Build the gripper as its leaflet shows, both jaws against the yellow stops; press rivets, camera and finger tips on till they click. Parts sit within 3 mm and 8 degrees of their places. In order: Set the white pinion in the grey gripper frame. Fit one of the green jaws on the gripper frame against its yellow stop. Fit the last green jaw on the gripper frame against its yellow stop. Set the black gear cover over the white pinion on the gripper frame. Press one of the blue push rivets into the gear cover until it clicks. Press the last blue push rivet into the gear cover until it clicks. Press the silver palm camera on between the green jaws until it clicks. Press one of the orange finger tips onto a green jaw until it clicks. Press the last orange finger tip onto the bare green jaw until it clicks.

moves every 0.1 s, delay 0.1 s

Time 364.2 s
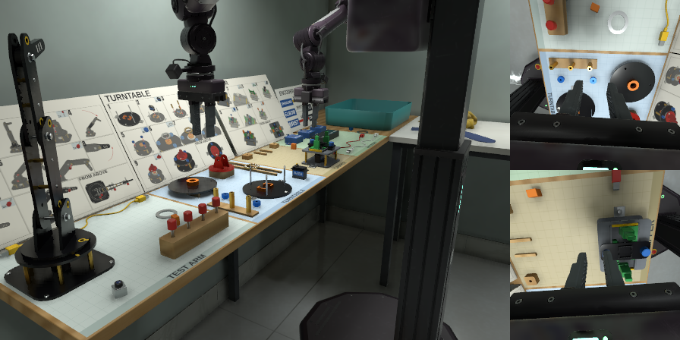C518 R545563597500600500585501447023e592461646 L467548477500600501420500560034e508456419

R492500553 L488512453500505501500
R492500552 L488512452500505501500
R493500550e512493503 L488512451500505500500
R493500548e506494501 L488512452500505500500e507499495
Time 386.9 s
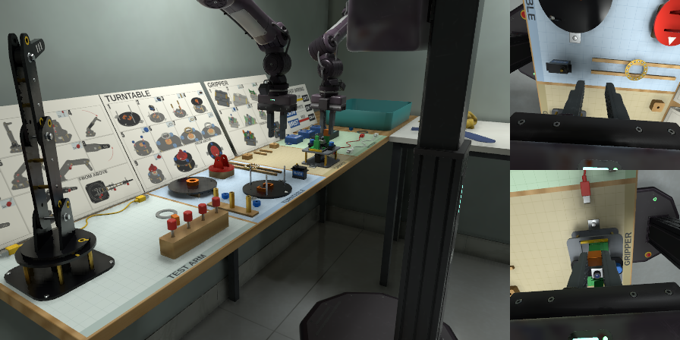C518 R560569588499600500584501445019e594468645 L515563547500600500416500554029e479461491

hold
R500500500
hold
hold
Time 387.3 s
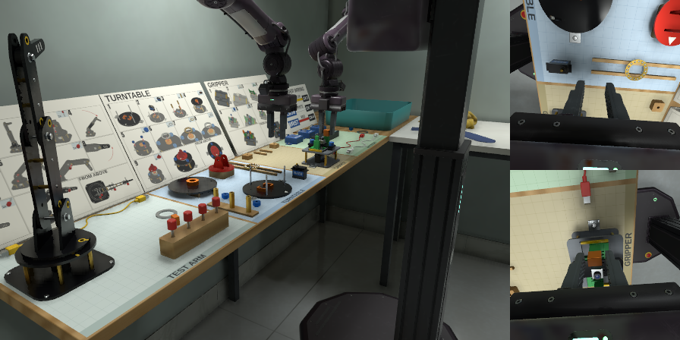C518 R560570588499600500584501445029e594468645 L515563547500600500416500554029e479461491

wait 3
R501492499 L495500491500501500504
R502484501e501488502 L488501481500502500500
R508484511 L480502469500503500500
R516488524500500499500 L475503460500505500500
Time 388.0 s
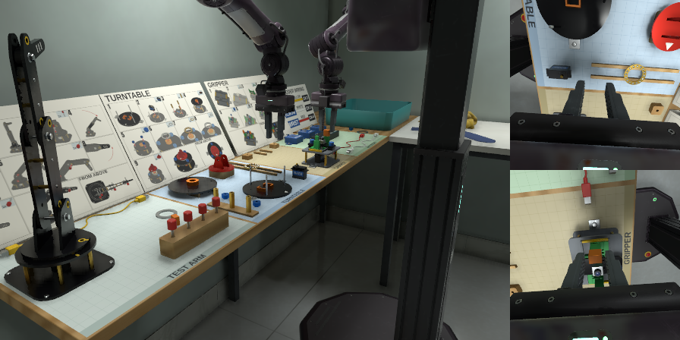C518 R560565589499600500584501445029e598464647 L511563542500600500417500556033e478460482

R522493533 L472503456500505500500
R525498538 L471503456500505500500e505491448
R526500540 L471503455500505500500e510491450
R525500540 L471503456500505500500e514498448
